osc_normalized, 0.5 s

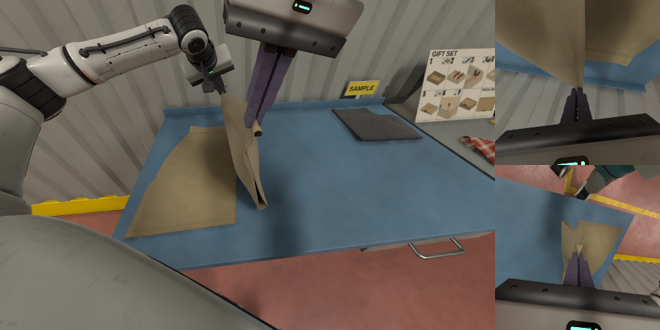R 380 128 1103, 5 29 -96, -56 80 21, 3. L 655 363 1016, 68 20 -71, -55 78 -30, 3. Base. Head 24 46. Camera 144 33 1251, 64 28 -72, 41 -91 0

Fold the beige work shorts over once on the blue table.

[0.053, -0.183, 0.005, -0.004, 0.005, -0.119, 0.99, 0.155, -0.311, 0.002, -0.001, -0.004, -0.120, 0.98, 0.000, 0.000, 0.128, 0.000, 0.000]
